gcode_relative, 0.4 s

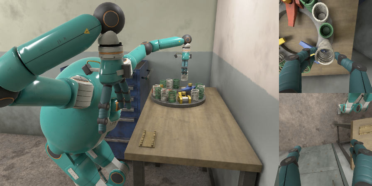R 327 -418 1069, 0 0 -100, 0 100 0, 126, tips 0 -75 146, 12 74 147, -12 74 147. L 421 655 959, -1 0 -100, 1 100 0, 42, tips 0 30 145, 12 -29 147, -12 -29 146. Base. Camera 535 -867 1287, -28 91 -31, 96 29 -2

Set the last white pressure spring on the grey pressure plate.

T2 G91 G1 X-2.8 Y3.7 Z-41.8 A-0.1 B0.1 C0.5 S26.0
